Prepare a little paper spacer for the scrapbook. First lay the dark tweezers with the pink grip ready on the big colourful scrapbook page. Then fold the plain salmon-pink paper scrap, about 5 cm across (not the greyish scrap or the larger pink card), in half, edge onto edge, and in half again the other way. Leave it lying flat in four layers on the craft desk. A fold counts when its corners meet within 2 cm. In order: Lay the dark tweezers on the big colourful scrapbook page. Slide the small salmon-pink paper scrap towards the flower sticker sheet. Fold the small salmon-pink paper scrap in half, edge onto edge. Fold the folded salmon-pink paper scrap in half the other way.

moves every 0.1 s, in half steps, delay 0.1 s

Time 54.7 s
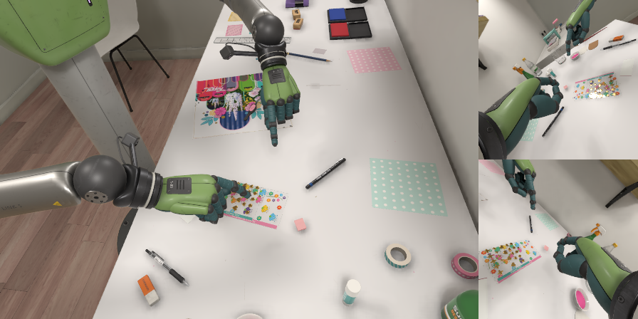C548 R471625330526596503596474512000t533578594i529610622m505540564r490538559l478537555e351583316 L504624384503597474488526596000t533422594i529390622m506460564r490462559l478462555e477583500

hold
hold
hold
hold
hold
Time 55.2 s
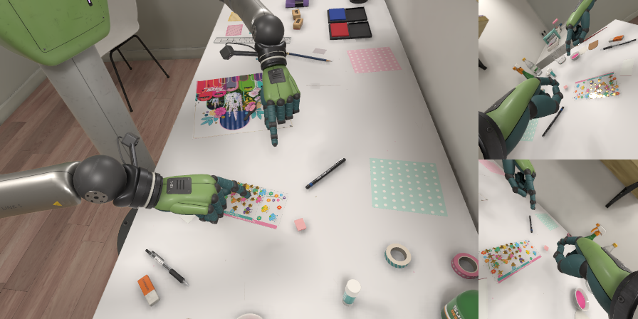C548 R471625330526596503596474512000t533578594i529610622m505540564r490538559l478537555e351583316 L504624384503597474488526596000t533422594i529390622m506460564r490462559l478462555e477583500

done
